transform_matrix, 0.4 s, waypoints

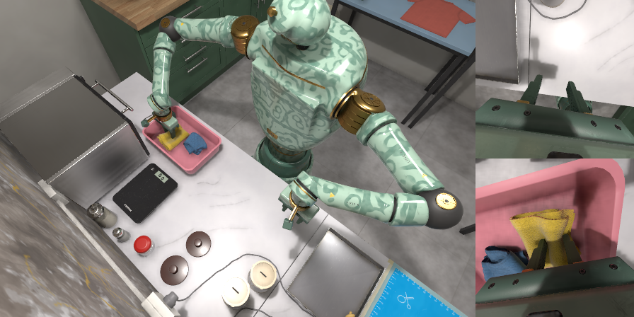R 436 -354 31, 3 -1 -100, 12 -99 1, 33. L 367 286 181, 0 0 -100, 5 -100 0, 49. Base. Camera 683 367 1026, -33 -36 -87, -74 68 0
right matrix: 0.993 0.117 0.027 0.436 0.117 -0.993 -0.008 -0.354 0.026 0.011 -1.000 0.031; gripper: 0.033
left matrix: 0.999 0.053 0.005 0.367 0.053 -0.999 0.000 0.286 0.005 0.000 -1.000 0.181; gripper: 0.049
base: 0.000 0.000 0.000

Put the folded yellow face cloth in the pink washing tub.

right matrix: 0.993 0.117 0.022 0.436 0.117 -0.993 -0.008 -0.354 0.021 0.011 -1.000 0.027; gripper: 0.070
left matrix: 0.999 0.053 0.004 0.367 0.053 -0.999 0.000 0.286 0.004 0.000 -1.000 0.180
